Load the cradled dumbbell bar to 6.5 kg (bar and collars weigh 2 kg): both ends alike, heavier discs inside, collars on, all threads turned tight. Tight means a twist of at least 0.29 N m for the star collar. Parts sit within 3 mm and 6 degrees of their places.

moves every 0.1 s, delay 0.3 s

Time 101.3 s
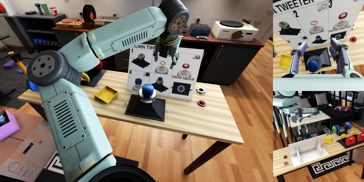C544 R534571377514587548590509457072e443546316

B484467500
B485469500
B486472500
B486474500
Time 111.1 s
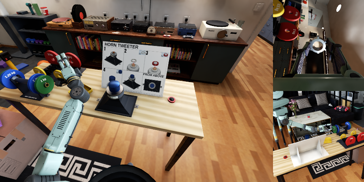C544 R399584395444475579498405469050e418625261

R480528483474481509500
R482525485473482510500
R485521488474482510500
R486518490474481510500
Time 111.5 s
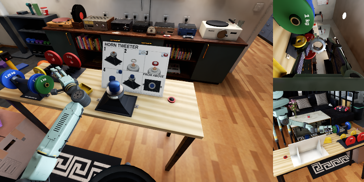C544 R388598384424493565515401506050e415619258

R491512494476482509500
R494507496478483509500
R498503498482486508500
R500500499488490506500
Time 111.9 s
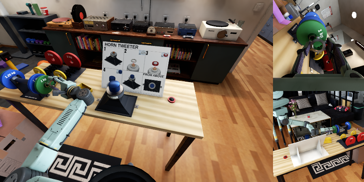C544 R381608378410502543520414547050e413614265

R501498500494495503500
hold
hold
hold
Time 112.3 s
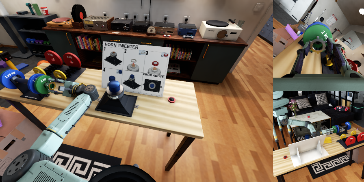C544 R380611377403500523517432571050e414609275

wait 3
R497500501
R494501502
R492501502
R493500502
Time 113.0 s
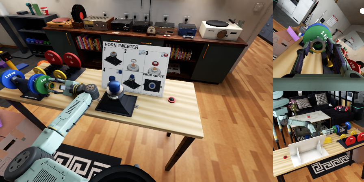C544 R380610377403500522517433572050e415609276

R494499502
R496499501499500500500e498495500
R497501501492501502500
R498500501482500504500
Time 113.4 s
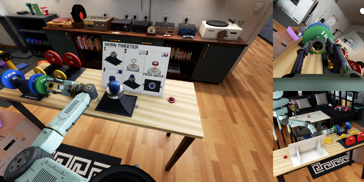C544 R377611378402500522517433572050e415609276

R498501502465500508500
R498501502450501512500
R498501501442501513500e493458509
R498501501440500514500
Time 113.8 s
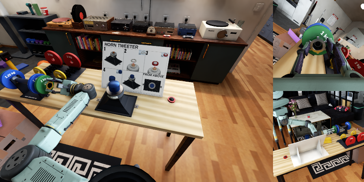C544 R376610378402500522518443580050e413605277

R498501501439500514500
R499501501438500514500
R499501501439500514500
R499501500441500513500
